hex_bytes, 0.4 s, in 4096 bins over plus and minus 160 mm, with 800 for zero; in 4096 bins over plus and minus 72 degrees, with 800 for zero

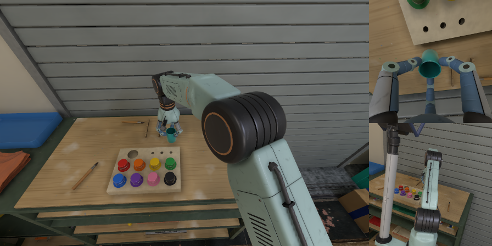R -64 512 482, 1 100 2, -78 0 62, 40, tips 0 -29 146, 24 14 146, -24 14 146. Base. Camera 622, 0 69 73, 100 0 0

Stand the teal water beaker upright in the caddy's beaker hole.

C57A3E79E7FD7FB84ED13800800800800800800800800800800800800
